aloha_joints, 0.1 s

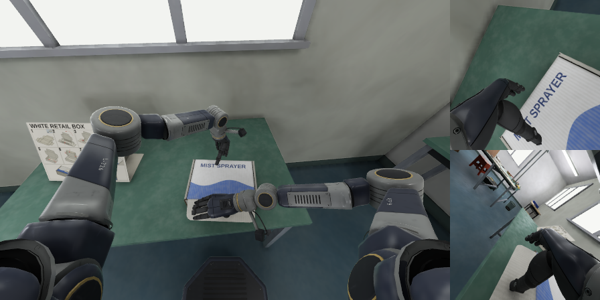R joints 42 68 -123 109 100 -13 -62, 308 55 864, 14 40 -91, -19 91 37, 96, tips 15 -7 123, 21 104 125, 4 107 125, -13 107 122, -28 104 102. L joints 4 89 -111 52 98 -65 27, 565 16 888, -43 18 -89, -83 32 46, 96, tips 15 12 123, 21 -104 125, 4 -106 125, -13 -107 122, -27 -102 103. Torso joints 592. Base. Head 0 48. Camera 112 -1 1451, 67 0 -75, 0 -100 0
[0.074, 1.559, -1.935, 0.910, 1.706, -1.130, 0.463, 1.00, 0.015, 0.012, 0.123, 0.021, -0.104, 0.125, 0.004, -0.106, 0.125, -0.013, -0.107, 0.122, -0.027, -0.102, 0.103, 0.725, 1.195, -2.150, 1.900, 1.748, -0.219, -1.078, 1.00, 0.015, -0.007, 0.123, 0.021, 0.104, 0.125, 0.004, 0.107, 0.125, -0.013, 0.107, 0.122, -0.028, 0.104, 0.102, 0.592, 0.000, 0.000, 0.000, 0.000, 0.839]

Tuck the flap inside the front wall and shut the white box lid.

[0.149, 1.568, -2.027, 1.126, 1.575, -0.916, 0.653, 1.00, 0.015, 0.013, 0.123, 0.021, -0.105, 0.125, 0.004, -0.105, 0.126, -0.013, -0.107, 0.122, -0.028, -0.105, 0.102, 0.730, 1.176, -2.176, 1.890, 1.727, -0.181, -1.080, 1.00, 0.017, -0.008, 0.123, 0.021, 0.105, 0.125, 0.004, 0.107, 0.125, -0.013, 0.107, 0.122, -0.028, 0.104, 0.102, 0.593, 0.000, 0.000, 0.000, 0.001, 0.839]
